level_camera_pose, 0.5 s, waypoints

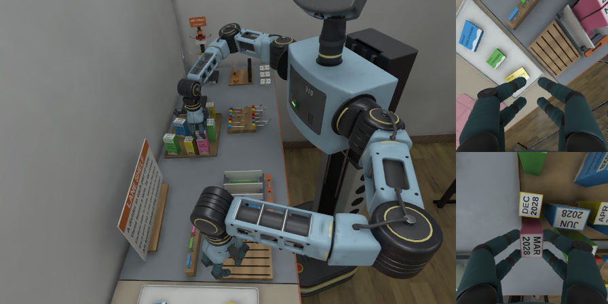R -207 737 883, 0 100 0, 7 0 100, 31, tips 19 -24 130, 19 23 130, -19 23 130, -19 -24 130. L -77 639 278, 0 100 0, 75 0 66, 17, tips 19 16 131, 19 -16 131, -19 -17 131, -19 16 131. Base. Camera 1656, -8 70 71, 99 12 0
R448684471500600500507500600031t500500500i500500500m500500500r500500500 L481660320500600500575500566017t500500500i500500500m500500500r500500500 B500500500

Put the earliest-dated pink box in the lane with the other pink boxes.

R452677463499600500494500600016t500507498i500488497m500489497r500511497 Lm500501500r500499500
